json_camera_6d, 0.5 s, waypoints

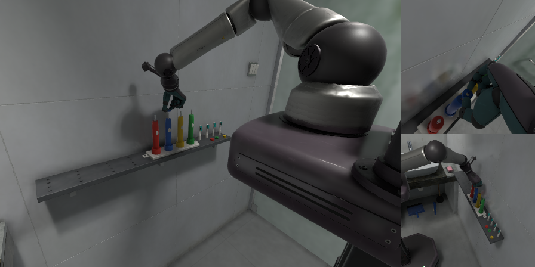R -139 -95 826, -28 84 45, 42 -32 85, 7, tips 17 31 107, 18 61 109, 6 44 67, -10 42 60, -21 40 54. Base. Camera 415, 6 -93 -37
{"arm": {"position": [-0.139, -0.095, 0.826], "rotation": [-0.862, -0.432, 0.265, 0.421, -0.317, 0.850], "gripper": 0.007, "thumb": [0.017, 0.031, 0.107], "index": [0.018, 0.061, 0.109], "middle": [0.006, 0.044, 0.067], "ring": [-0.010, 0.042, 0.060], "little": [-0.021, 0.040, 0.054]}, "base": [0.000, 0.000, 0.000]}

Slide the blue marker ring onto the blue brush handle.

{"arm": {"position": [-0.139, -0.089, 0.828], "rotation": [-0.864, -0.424, 0.270, 0.413, -0.292, 0.863], "gripper": 0.003, "thumb": [0.018, 0.032, 0.106], "index": [0.019, 0.056, 0.107], "middle": [0.006, 0.044, 0.067], "ring": [-0.010, 0.042, 0.060], "little": [-0.021, 0.040, 0.054]}, "base": [0.000, 0.000, 0.000]}
